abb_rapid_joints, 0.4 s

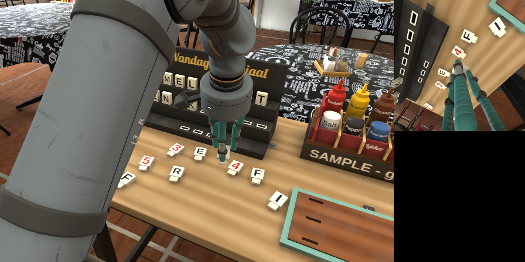R joints 43 -44 39 88 -9 47 4, 652 -89 89, 21 4 -98, -29 -95 -10, 35. Torso joints 712. Base. Camera 153 -252 511, 74 35 -58, 43 -90 1
MoveAbsJ [42.9,-43.8,39.2,88.0,-9.3,47.5,3.8], vmax, fine, tool0;
g_MoveTo 35.3;
Set_torso [712.1];
Set_base [0.0,0.0,0.0];

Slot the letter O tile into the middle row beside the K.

MoveAbsJ [49.7,-59.7,35.2,101.5,8.8,6.8,17.0], vmax, fine, tool0;
g_MoveTo 26.7;
